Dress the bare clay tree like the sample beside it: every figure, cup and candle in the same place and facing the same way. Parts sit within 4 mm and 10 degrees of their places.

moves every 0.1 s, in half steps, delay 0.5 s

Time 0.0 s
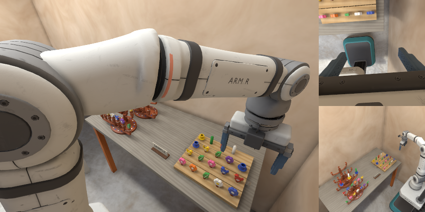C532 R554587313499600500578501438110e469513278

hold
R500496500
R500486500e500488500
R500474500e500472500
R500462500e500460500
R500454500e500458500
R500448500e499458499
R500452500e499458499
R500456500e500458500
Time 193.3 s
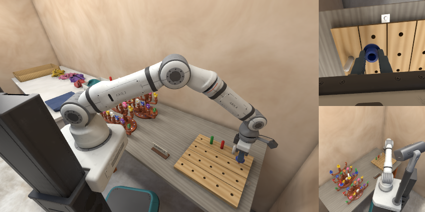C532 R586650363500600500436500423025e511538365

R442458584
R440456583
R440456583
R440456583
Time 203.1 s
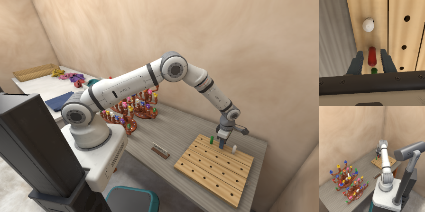C532 R578663391500600500436500423036e511539382

R500498500
hold
hold
hold
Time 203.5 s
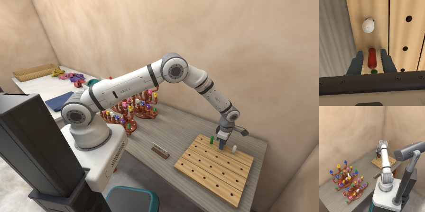C532 R578664391500600500436500423036e511540382

R500486500
R500462500
R494438506
R485422516
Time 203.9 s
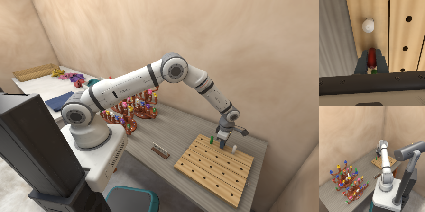C532 R578664391500600500436500423015e511540382

R473414530
R461414542
R449420553
R442428561
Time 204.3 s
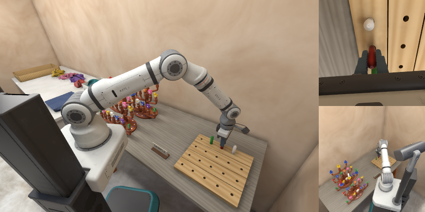C532 R578658391500600500436500423015e510538382

R437440569
R430452572
R428462572
R425468573
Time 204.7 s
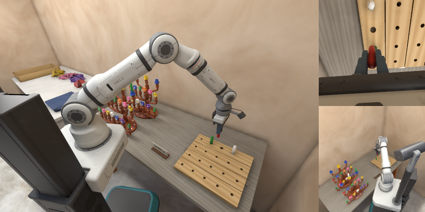C532 R572640399501600500436500423015e503522384

R424472575502498501500
R424472575
R424472575
R422468574
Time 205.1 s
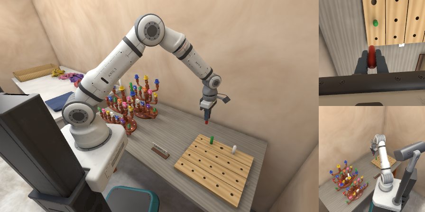C532 R557628414501600500436500423015e491508391

R423466572
R425464573
R428462572
R428462572
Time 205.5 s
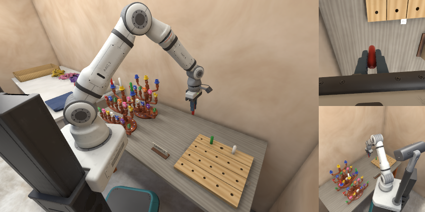C532 R541621430501600500437500422015e480499398

R427462574
R427464574
R428466575502498501500
R428466575
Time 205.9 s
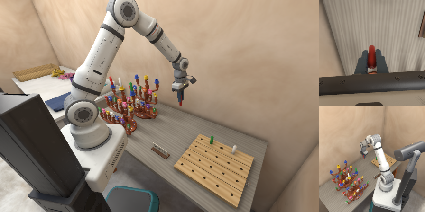C532 R524614446501600500437500422015e468493404

R427466577
R424470575
R423470572
R422470571
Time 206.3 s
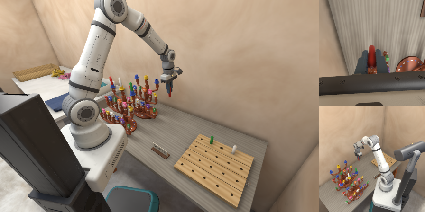C532 R508606462501600500437500422015e457489409

R422468571
R422470571
R422470571
R425470573499498502500
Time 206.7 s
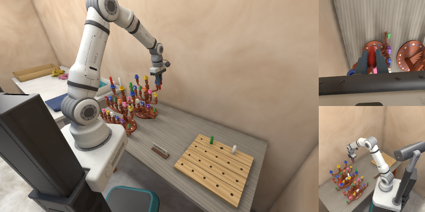C532 R491599479500600500437500422015e448487414

R428468575
R432466580
R436466585502500501500
R441468588
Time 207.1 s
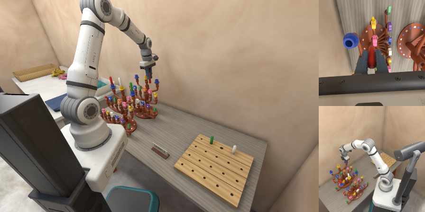C532 R474592494501600500438500422015e440487419

R445474586
R450482582
R461494565
R477508540
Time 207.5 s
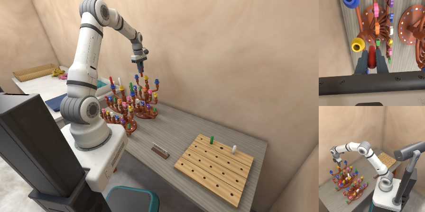C532 R458585511500600499438500421015e434491427

R491512518
hold
R500502500
hold
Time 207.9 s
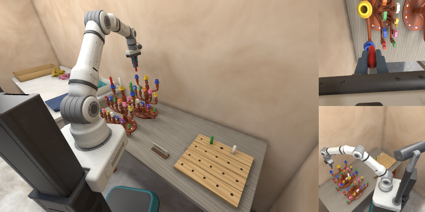C532 R447580530500600499438500421015e430500438

hold
R503512499
R503526499
R503532499
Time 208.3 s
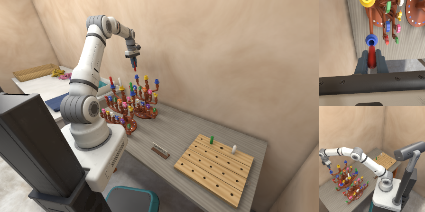C532 R444582533500600500438500421015e429504443

R501528498
R500526500
R500526500
R500528500
R500528500
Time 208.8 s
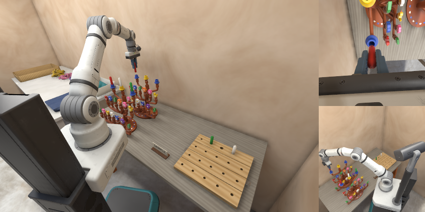C532 R445585533500600500438500421015e429505443

R500518500
hold
hold
R500500500500500500516
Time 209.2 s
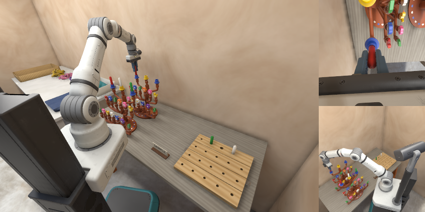C532 R445591533500600500438500421015e430506445

hold
hold
hold
hold
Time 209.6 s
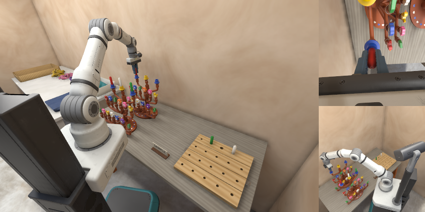C532 R445595533500600500438500421015e430507445

hold
R499488497
R499468497
R500450500
R500438500
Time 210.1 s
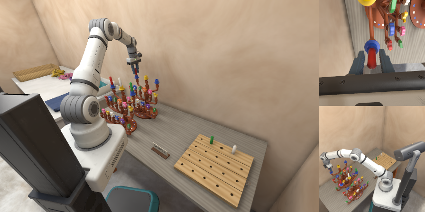C532 R445595533500600500438500421031e430507446

R507444493
R518458479
R539480458
R558500439
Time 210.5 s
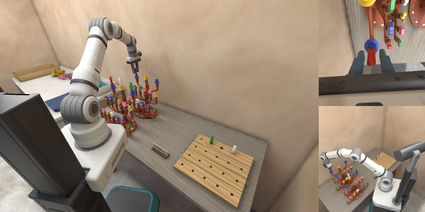C532 R445592533500600500438500421031e430506445

R568514427500500500505
R571522422
R572526420
R573528423
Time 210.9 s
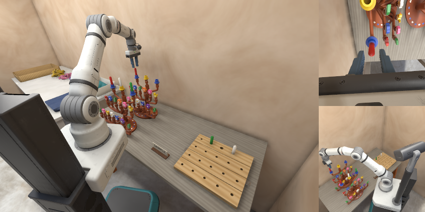C532 R447580531500600500438500421031e430502441

R573526423
R573526423
R571526422
R573526423
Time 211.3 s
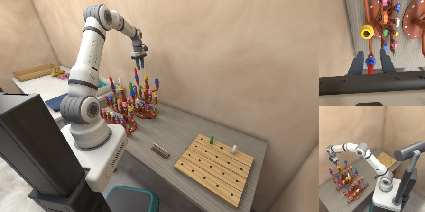C532 R461583517500600500438500421036e435494431

R573528423
R573528423
R573530423
R572534425499502497500
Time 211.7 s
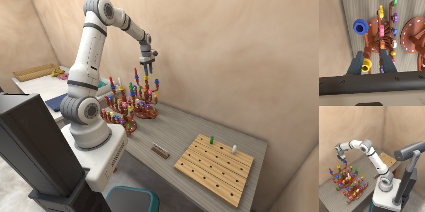C532 R477589500500600500438500421036e441490422

R571536426
R571536426
R572534425
R572534425
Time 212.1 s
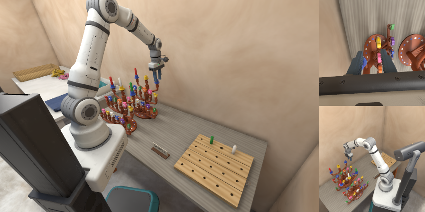C532 R493595483499600500438500421036e448488416

R572534425
R572534425
R573534426
R573534426
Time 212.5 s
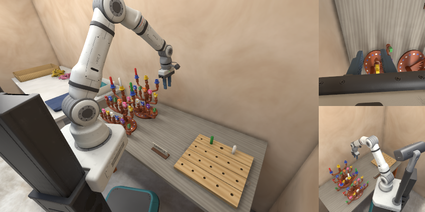C532 R509602467500600501437501422036e456489411

R572534425498502499500
R572534425
R572534425
R571536426
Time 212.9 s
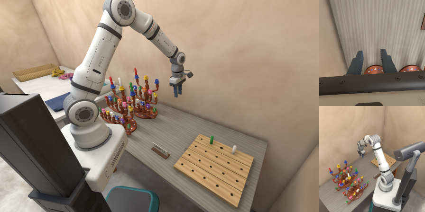C532 R525610450500600501438501422036e466492406

R569538425
R571538426
R572536425
R572534425
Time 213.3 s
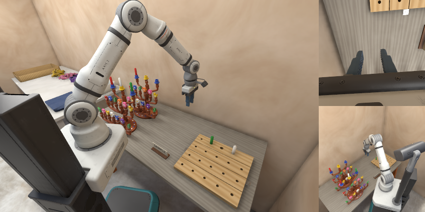C532 R541618434500600500437500422036e477498400

R572532425
R572532425
R572532425498502499500
R572532425
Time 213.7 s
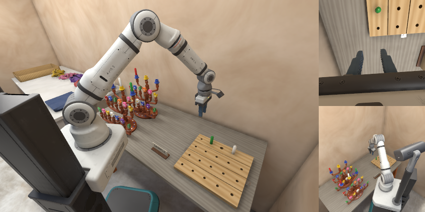C532 R556626417500600500437500423036e489506394

R570534428
R564536434
R547536452
R526530474
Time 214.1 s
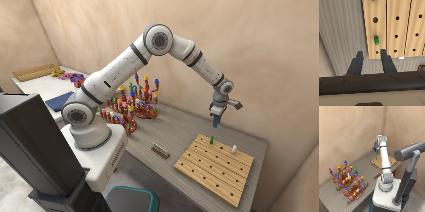C532 R572634401500600501437500422036e499517386

R510520488
hold
hold
hold
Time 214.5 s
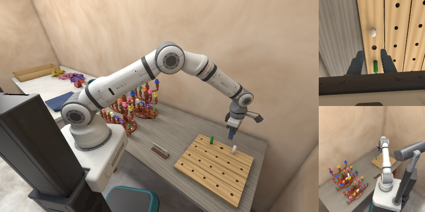C532 R587641385500600500436500423036e508532377

R501500503
hold
hold
R497522501
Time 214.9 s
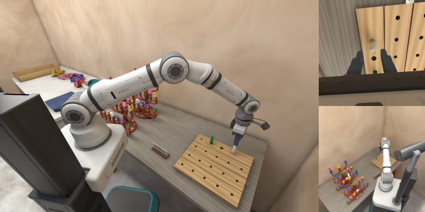C532 R591646381500600500436500423036e511538375

R497546501
R497566501
R500568500
R500556500
